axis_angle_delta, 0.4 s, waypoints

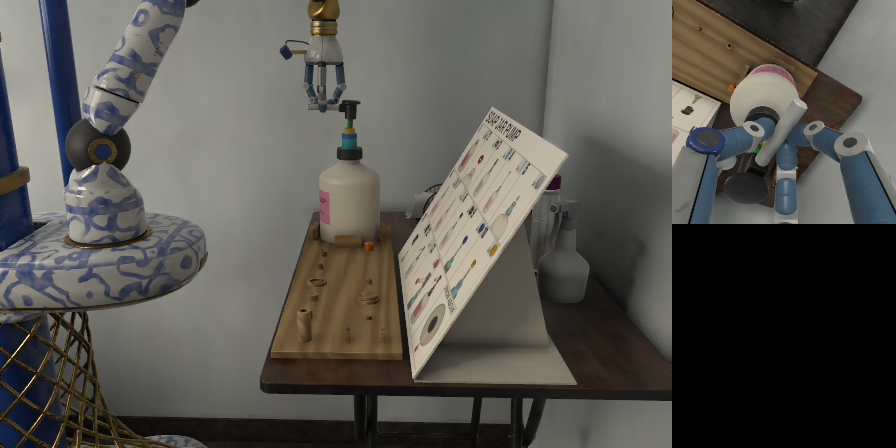R 453 303 319, -2 1 -100, 3 100 1, 9, tips 0 -17 146, 8 7 144, -7 7 144. Base. Camera 545 -1135 476, -4 96 -29, 100 4 -1

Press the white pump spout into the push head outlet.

position: 0.2 0.0 0.0; rotation: 0.05 -0.97 -0.23 0.1; gripper: 1.0; thumb: 0.0 -0.1 0.0; index: 0.1 0.0 0.0; middle: -0.1 0.0 0.0
base: 0.0 0.0 0.0
